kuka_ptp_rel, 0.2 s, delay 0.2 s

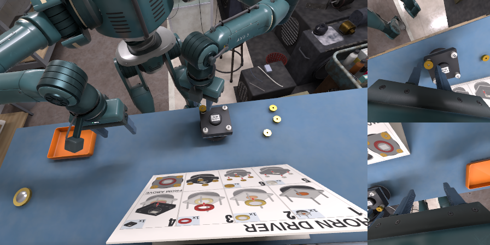R joints 103 47 -92 108 -79 95 -99, 428 -190 164, -1 0 -100, -34 -94 1, 72. L joints 84 26 -79 103 86 -99 -157, 430 65 108, 1 0 -100, 80 61 0, 33. Torso joints 378. Base. Camera 705 -56 587, -45 8 -89, 41 90 -13

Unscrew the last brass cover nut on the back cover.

L: PTP_REL {A1 -1.09, A2 0.07, A3 -0.72, A4 0.13, A5 -1.20, A6 0.97, A7 -0.04}
